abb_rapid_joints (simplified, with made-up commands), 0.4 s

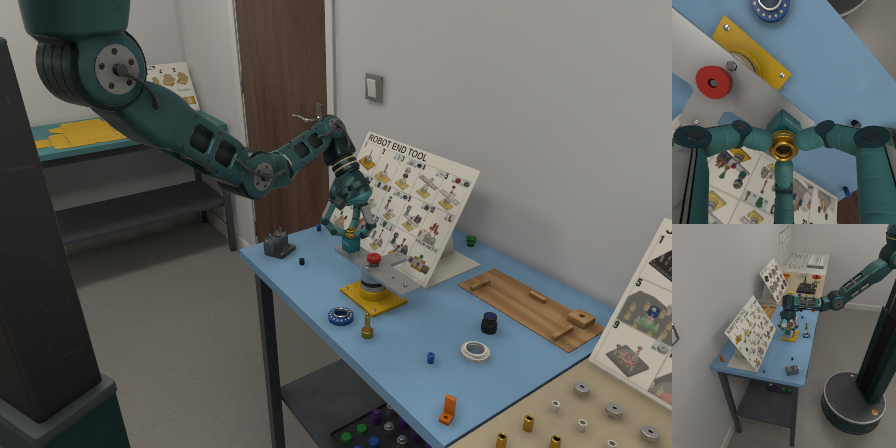R joints 4 42 57 -40 -105 -87, 581 -100 976, 1 0 -100, 26 96 0, 25, tips 0 -21 135, 18 10 136, -18 10 136. Torso joints 789. Base. Camera -353 -639 1529, 76 47 -44, 52 -85 -2
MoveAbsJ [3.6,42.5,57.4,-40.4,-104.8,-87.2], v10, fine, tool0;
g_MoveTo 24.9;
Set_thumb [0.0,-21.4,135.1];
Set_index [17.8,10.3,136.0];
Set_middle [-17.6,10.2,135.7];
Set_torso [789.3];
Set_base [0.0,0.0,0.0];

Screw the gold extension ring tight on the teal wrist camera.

MoveAbsJ [5.8,54.8,31.9,-30.6,-113.0,-52.6], v300, fine, tool0;
g_MoveTo 10.1;
Set_thumb [0.0,-19.7,134.5];
Set_index [13.6,7.2,134.0];
Set_middle [-14.1,7.4,133.9];
